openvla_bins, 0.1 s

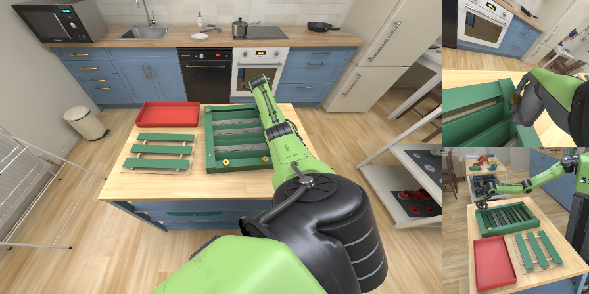R 225 -218 847, 0 62 79, 69 -57 45, 10, tips 15 29 106, 19 65 108, 6 44 73, -10 41 65. Base. Head -35 52. Camera 585, 0 -62 -79

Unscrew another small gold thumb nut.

128 128 128 128 128 128 0 126 129 129 129 128 128 128 128 128 128 128 128 128 128 128 128 128
